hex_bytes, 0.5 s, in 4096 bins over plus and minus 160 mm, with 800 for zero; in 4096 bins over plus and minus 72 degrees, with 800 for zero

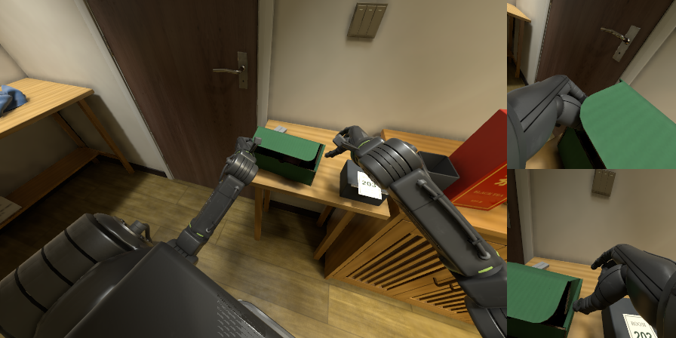R 224 329 398, -30 79 54, 55 -32 77, 40, tips 12 3 105, 12 76 105, 5 36 62, -9 34 56, -18 33 50. L 9 416 518, 63 39 68, 73 0 -68, 0, tips 12 -33 104, 14 -43 105, 6 -38 53, -9 -36 47, -18 -35 43. Base. Camera 508, 0 73 68, 100 0 0

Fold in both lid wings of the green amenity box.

BB3786A498F26686BF801800800800800800800800800800800800800800800800800800800800800800FFF800800800800800800800800800800800800800800800800800800
